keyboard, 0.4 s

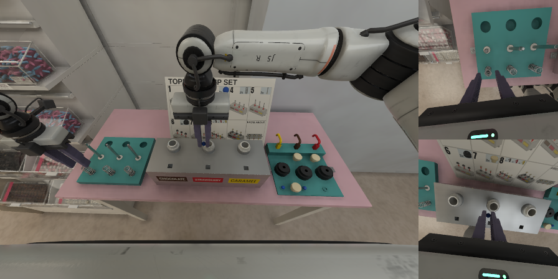R -18 353 265, 1 100 -1, 100 -1 -3, 13. L -463 442 237, 0 100 0, 100 0 6, 40. Base. Head 0 52. Camera 516, 0 79 61, 100 0 0

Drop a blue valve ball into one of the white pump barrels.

R> a87 f7 w18 x4
